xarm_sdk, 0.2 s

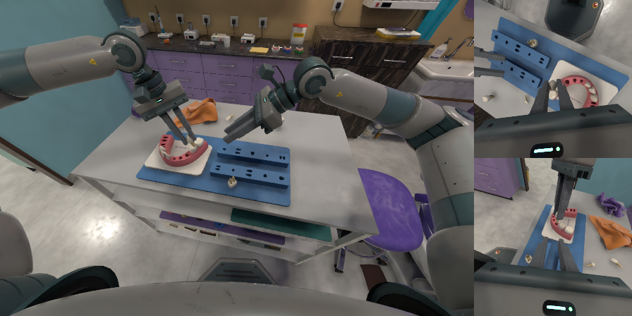R 498 46 177, 0 74 -68, 100 0 0, 28. L 508 181 146, -1 -29 -96, -42 87 -26, 20. Base. Camera 132 4 511, 63 3 -77, 5 -100 0
right.set_servo_cartesian([498.1, 45.7, 176.8, 179.8, -47.5, 90.3])
right.set_gripper_position(183)
left.set_servo_cartesian([508.2, 181.2, 146.4, -164.9, -7.5, -156.5])
left.set_gripper_position(135)
base.move(0.0, 0.0, 0.0)

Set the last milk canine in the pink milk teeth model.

right.set_servo_cartesian([498.1, 45.6, 177.0, 179.7, -47.5, 90.4])
left.set_servo_cartesian([509.9, 193.9, 136.5, -170.6, 0.5, -186.2])
left.set_gripper_position(2)
